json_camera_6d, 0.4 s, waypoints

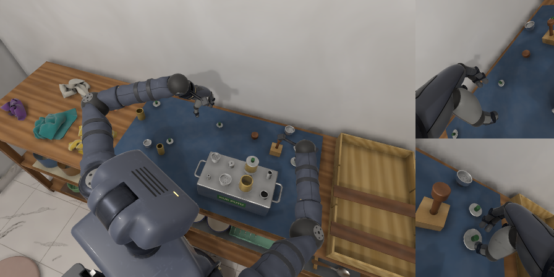R 411 81 1128, 1 59 81, 61 -64 46, 28, tips 15 25 124, 23 68 125, 6 68 125, -10 40 66, -22 39 60. L -17 -120 1029, 0 59 81, -66 61 -44, 59, tips 15 -9 124, 24 -84 125, 6 -84 125, -10 -40 66, -21 -39 59. Base. Camera 1029, -1 -59 -81
{"right": {"position": [0.411, 0.081, 1.128], "rotation": [-0.792, -0.488, 0.366, 0.610, -0.644, 0.462], "gripper": 0.028, "thumb": [0.015, 0.025, 0.124], "index": [0.023, 0.068, 0.125], "middle": [0.006, 0.068, 0.125], "ring": [-0.010, 0.040, 0.066], "little": [-0.022, 0.039, 0.060]}, "left": {"position": [-0.017, -0.120, 1.029], "rotation": [0.755, 0.529, -0.388, -0.656, 0.612, -0.441], "gripper": 0.059, "thumb": [0.015, -0.009, 0.124], "index": [0.024, -0.084, 0.125], "middle": [0.006, -0.084, 0.125], "ring": [-0.010, -0.040, 0.066], "little": [-0.021, -0.039, 0.059]}, "base": [0.000, 0.000, 0.000]}

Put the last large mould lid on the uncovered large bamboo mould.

{"right": {"position": [0.411, 0.088, 1.137], "rotation": [-0.792, -0.488, 0.365, 0.610, -0.644, 0.462], "gripper": 0.024, "thumb": [0.015, 0.028, 0.124], "index": [0.023, 0.067, 0.125], "middle": [0.006, 0.067, 0.125], "ring": [-0.010, 0.040, 0.067], "little": [-0.021, 0.038, 0.059]}, "left": {"position": [-0.017, -0.120, 1.029], "rotation": [0.753, 0.530, -0.389, -0.658, 0.611, -0.441], "gripper": 0.060, "thumb": [0.015, -0.009, 0.124], "index": [0.024, -0.084, 0.125], "middle": [0.006, -0.084, 0.125], "ring": [-0.010, -0.040, 0.066], "little": [-0.021, -0.039, 0.059]}, "base": [0.000, 0.000, 0.000]}
